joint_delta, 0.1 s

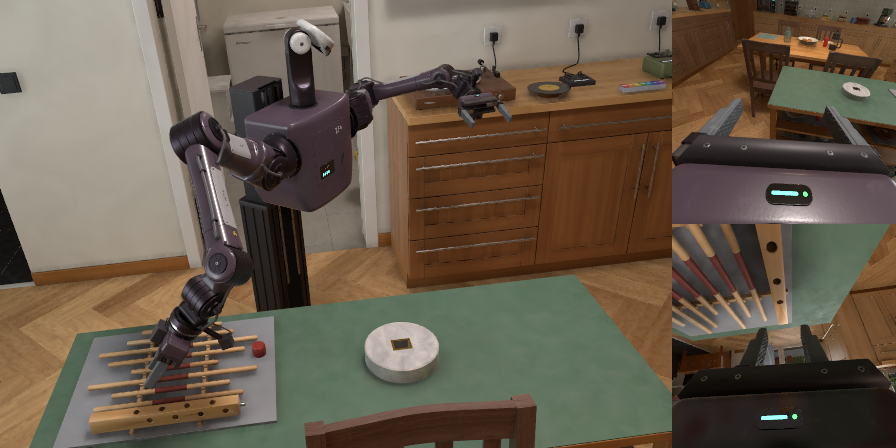R joints -12 129 -43 89 -63 13 -133, 169 -743 908, -45 -42 -78, 62 -78 6, 44. L joints 109 120 -93 111 -41 49 -112, 430 427 1081, 70 -68 -23, -69 -72 0, 110. Torso joints 629. Base. Camera 1023 -1301 1732, -50 72 -48, 84 53 -7

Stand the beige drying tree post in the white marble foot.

R486482507496506487510500 L500500500500500499500500 B500500500
